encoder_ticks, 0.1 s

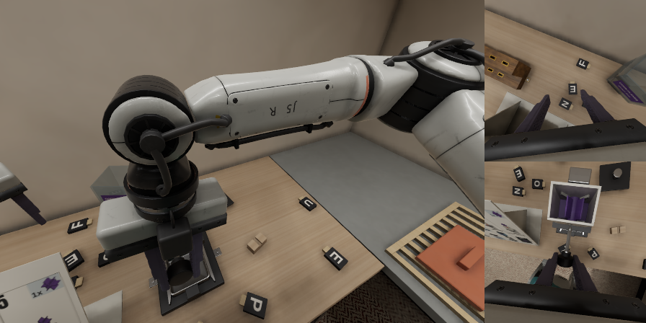R joints 108 9 -89 108 -71 82 -96, 307 56 240, -3 10 -99, 27 -96 -11, 36. L joints 120 69 -118 107 -97 85 -96, 474 425 199, 20 22 -95, 74 -67 0, 78. Torso joints 378. Base. Camera 156 -16 562, 79 -15 -59, -19 -98 0
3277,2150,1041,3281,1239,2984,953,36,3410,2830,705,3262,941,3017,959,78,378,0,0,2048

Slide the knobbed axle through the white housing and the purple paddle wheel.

3279,2143,1038,3266,1237,2991,946,0,3410,2830,705,3262,941,3018,959,78,378,0,0,2048
